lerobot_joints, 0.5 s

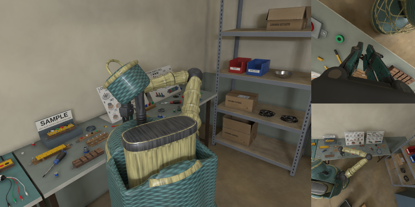R joints 121 41 84 134 117 84 53, 458 -53 102, 0 1 -100, -61 79 1, 12. Torso joints 400. Base. Camera -663 253 735, 84 -38 -39, -43 -90 -6
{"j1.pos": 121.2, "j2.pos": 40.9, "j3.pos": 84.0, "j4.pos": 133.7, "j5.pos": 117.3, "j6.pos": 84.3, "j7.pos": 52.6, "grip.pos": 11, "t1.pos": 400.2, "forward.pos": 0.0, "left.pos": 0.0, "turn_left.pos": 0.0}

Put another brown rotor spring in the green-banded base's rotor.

{"j1.pos": 122.0, "j2.pos": 53.1, "j3.pos": 83.5, "j4.pos": 128.9, "j5.pos": 117.3, "j6.pos": 93.1, "j7.pos": 37.8, "grip.pos": 8, "t1.pos": 400.9, "forward.pos": -0.1, "left.pos": 0.0, "turn_left.pos": 0.0}
